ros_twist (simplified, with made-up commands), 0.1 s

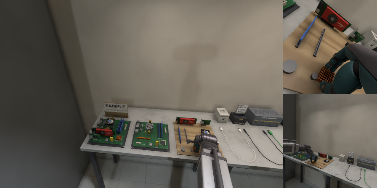R 625 -175 22, 0 1 -100, 95 -31 0, 29, tips 15 25 122, 23 69 123, 7 69 123, -8 29 69, -16 30 60. Base. Camera 44 172 782, 85 1 -52, 2 -100 0

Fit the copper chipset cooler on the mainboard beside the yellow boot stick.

twist: {linear: {x: 0.030, y: 0.041, z: 0.097}, angular: {x: 0.00, y: 0.00, z: 0.00}}
gripper: {position: 0.014}
thumb: {thumb_x: 0.000, thumb_y: 0.000, thumb_z: 0.000}
index: {index_x: 0.000, index_y: 0.000, index_z: 0.000}
middle: {middle_x: 0.000, middle_y: 0.000, middle_z: 0.000}
ring: {ring_x: 0.001, ring_y: -0.005, ring_z: -0.017}
little: {little_x: 0.000, little_y: 0.000, little_z: 0.000}
cmd_vel: {linear: {x: 0.000, y: 0.000}, angular: {z: 0.00}}
